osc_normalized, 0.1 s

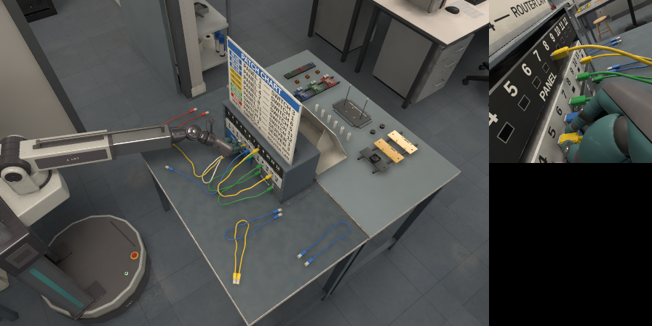R 789 -494 138, 87 -23 -44, -31 -94 -13, 0, tips 11 46 120, 15 67 123, 6 33 70, -8 29 64, -17 31 56. Base. Camera 26 -1199 1400, 44 40 -80, 67 -74 0

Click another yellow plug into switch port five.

[-0.003, -0.003, 0.000, 0.000, 0.000, 0.000, 1.00, 0.000, 0.000, 0.000, 0.000, 0.000, 0.000, 0.000, 0.000, 0.000, 0.000, 0.000, 0.000, 0.000, 0.000, 0.000, 0.000, 0.000, 0.000]
